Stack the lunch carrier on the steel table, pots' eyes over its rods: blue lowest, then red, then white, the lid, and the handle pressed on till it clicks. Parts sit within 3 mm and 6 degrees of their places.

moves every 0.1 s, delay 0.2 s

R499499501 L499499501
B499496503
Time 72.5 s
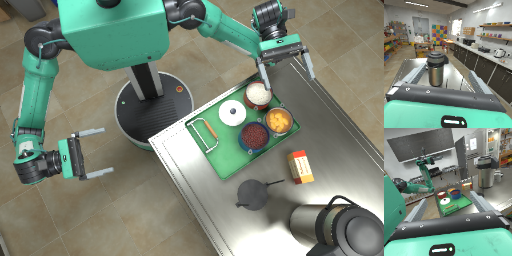C573 R439686289596507526526508404110e336748316 L568659327521507402402509480110e582740406

B498485511
B497471522
B496457532
B495447539
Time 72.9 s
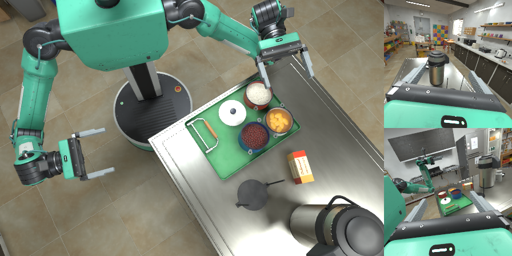C573 R439686289595507529529508405110e334748312 L566659331524508403403509477110e576740410

B494441544
B494439546
B495441545
B496447540
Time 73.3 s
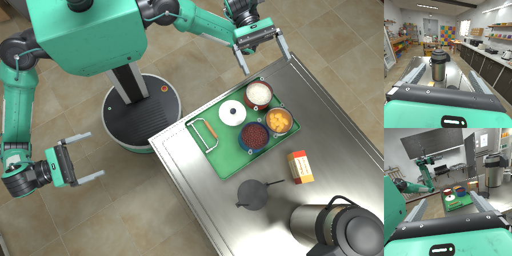C573 R429686286591507541540508409110e324748297 L551658344536507407407509465110e552740424

B496458532
B496469523
B498485511
hold
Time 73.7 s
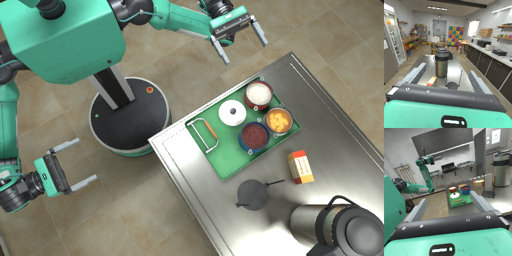C573 R423686282587507550549508413110e318748283 L538658352545508411411509456110e533740432

hold
hold
hold
hold
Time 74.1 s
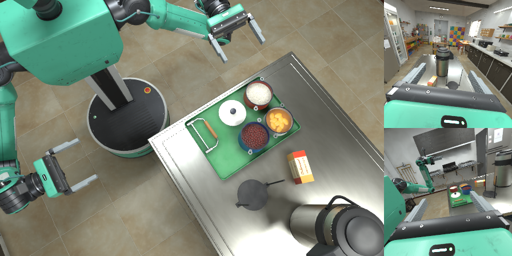C573 R425686283586507550550508414110e318748282 L539659353545508411411509455110e532740432

hold
hold
hold
L501510495502500501460
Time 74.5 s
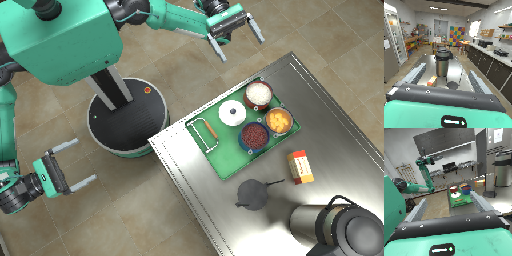C573 R424686282586507550549508413110e317748282 L538659353545508411411509455110e532740432

L503522488503501502460
L505535480505501504460
L507543476507501505460
L508549474508501505460
